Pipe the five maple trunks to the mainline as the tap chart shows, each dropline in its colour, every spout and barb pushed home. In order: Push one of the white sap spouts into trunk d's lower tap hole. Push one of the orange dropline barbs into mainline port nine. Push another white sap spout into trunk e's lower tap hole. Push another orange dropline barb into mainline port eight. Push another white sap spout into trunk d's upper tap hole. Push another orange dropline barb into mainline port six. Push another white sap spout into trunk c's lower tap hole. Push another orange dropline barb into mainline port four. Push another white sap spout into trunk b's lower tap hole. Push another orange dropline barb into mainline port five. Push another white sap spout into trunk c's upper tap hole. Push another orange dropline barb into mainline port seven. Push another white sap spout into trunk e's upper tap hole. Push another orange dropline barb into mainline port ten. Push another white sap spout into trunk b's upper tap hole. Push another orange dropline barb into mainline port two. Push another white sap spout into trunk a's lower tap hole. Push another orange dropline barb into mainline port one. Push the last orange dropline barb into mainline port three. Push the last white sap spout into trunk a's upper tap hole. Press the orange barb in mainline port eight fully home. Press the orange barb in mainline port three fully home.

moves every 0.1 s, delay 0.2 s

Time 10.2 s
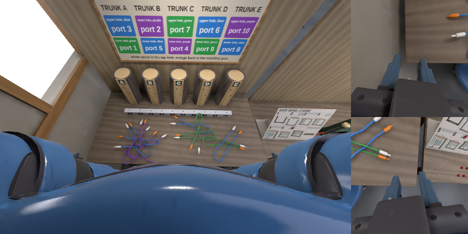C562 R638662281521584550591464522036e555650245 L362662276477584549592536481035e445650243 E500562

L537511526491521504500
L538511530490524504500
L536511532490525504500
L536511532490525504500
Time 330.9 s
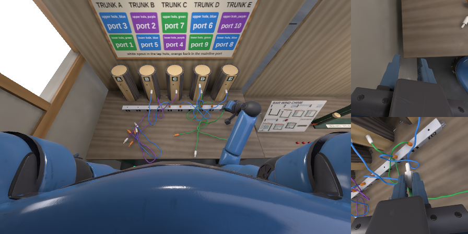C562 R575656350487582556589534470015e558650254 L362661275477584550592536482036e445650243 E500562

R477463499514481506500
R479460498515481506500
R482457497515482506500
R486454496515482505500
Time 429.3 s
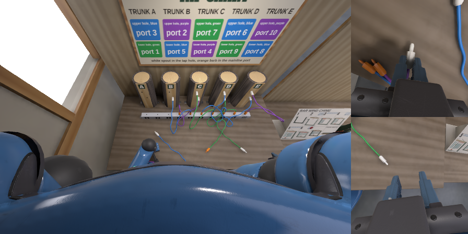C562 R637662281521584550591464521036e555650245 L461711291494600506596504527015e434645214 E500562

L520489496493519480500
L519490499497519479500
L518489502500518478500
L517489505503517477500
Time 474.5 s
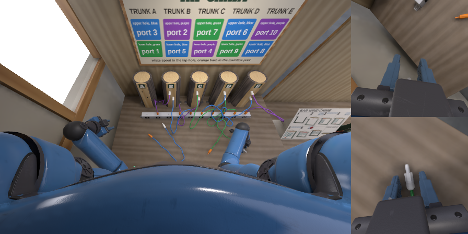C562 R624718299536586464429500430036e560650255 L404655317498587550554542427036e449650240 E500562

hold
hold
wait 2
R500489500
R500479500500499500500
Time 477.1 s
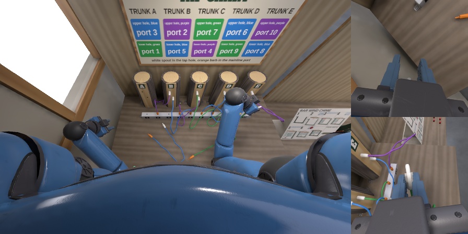C562 R603627332578560516526492404015e555648265 L404655317498587550554542427036e449650240 E500562

R494445501494501480500
R494445500495502481500
R495444499497503483500
R496444499500503485500
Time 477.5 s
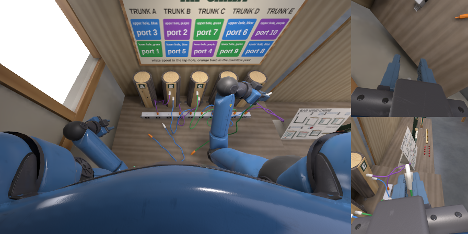C562 R600603333592536512522475406015e552645276 L404655317498587550554542427036e450650240 E500562

R497445498502503488500
R497446498505504490500
R498446497508504491500
R499446497509503493500
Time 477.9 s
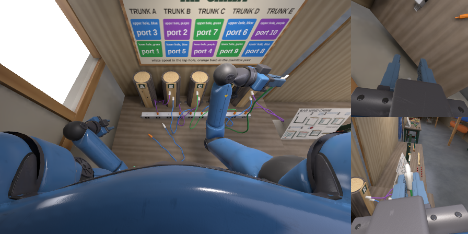C562 R598579332598517508512473405015e547640288 L404655317498587550554542427036e449650240 E500562

R499446496510503494500
R499447496511503494500
R499450496511502495500
R499455496509502495500
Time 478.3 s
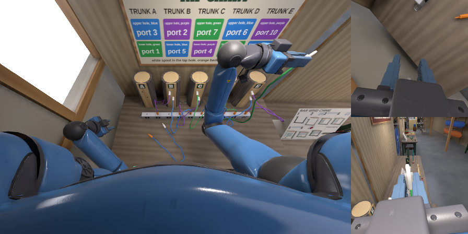C562 R597555331600507504505486401015e544629303 L404655317498587550554542427036e449650240 E500562

R500466497507501496500
R500478498505501497500
R500490499
hold
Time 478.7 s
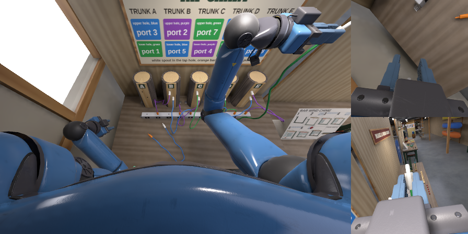C562 R597538329600501502502499400015e541617315 L404655317498587550554542427036e450650240 E500562

hold
hold
hold
R500499499
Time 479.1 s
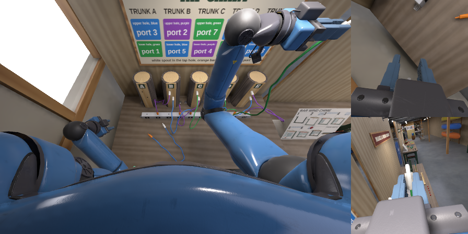C562 R597536329600500502502500400015e541615316 L404655317498587550554542427036e449650240 E500562

hold
hold
hold
hold
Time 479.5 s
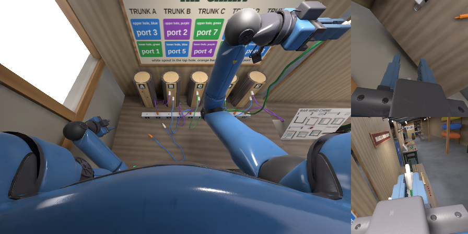C562 R597536329600500502502500400015e541615316 L404655317498587550554542427036e449650240 E500562

R500500500
hold
hold
hold
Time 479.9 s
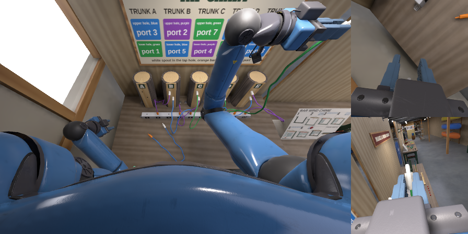C562 R597536329600500502502500400015e541615316 L404655317498587550554542427036e449650240 E500562

hold
hold
hold
hold
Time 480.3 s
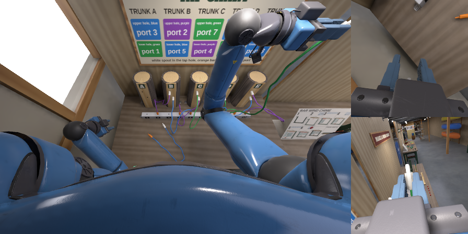C562 R597536329600500502502500400015e541615316 L404655317498587550554542427036e449650240 E500562

hold
hold
hold
hold
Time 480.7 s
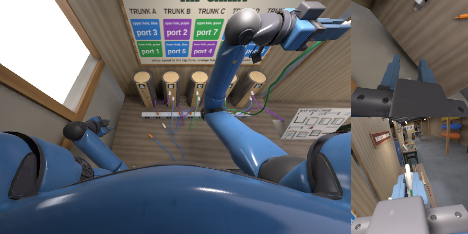C562 R597536329600500502502500400015e541615316 L404655317498587550554542427036e449650240 E500562

hold
hold
hold
hold
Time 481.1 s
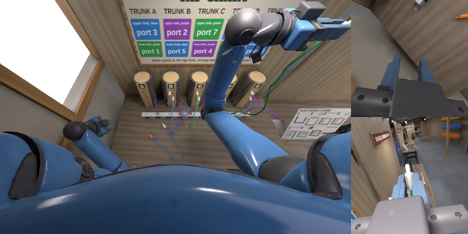C562 R597536329600500502502500400015e541615316 L404655317498587550554542427036e449650240 E500562

hold
hold
hold
hold
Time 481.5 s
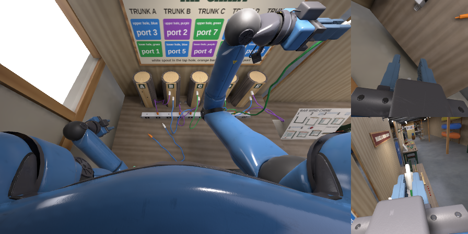C562 R597536329600500502502500400015e541615316 L404655317498587550554542427036e449650240 E500562

hold
hold
hold
hold
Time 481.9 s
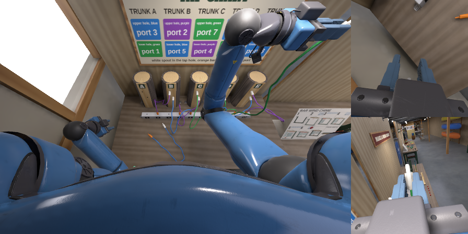C562 R597536329600500502502500400015e541615316 L404655317498587550554542427036e449650240 E500562

hold
hold
hold
hold
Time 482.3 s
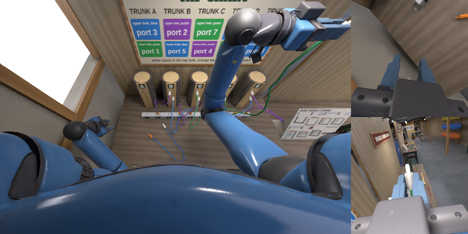C562 R597536329600500502502500400015e541615316 L404655317498587550554542427036e449650240 E500562

hold
hold
hold
hold
hold
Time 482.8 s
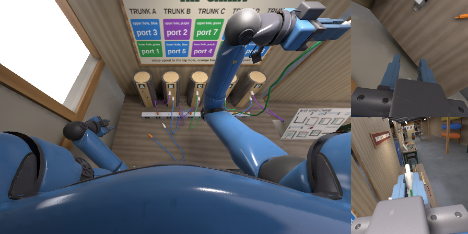C562 R597536329600500502502500400015e541615316 L404655317498587550554542427036e449650240 E500562

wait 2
R500500500500499500500
R498500505499498501500
R495500511499496501500
R491500519498492501500
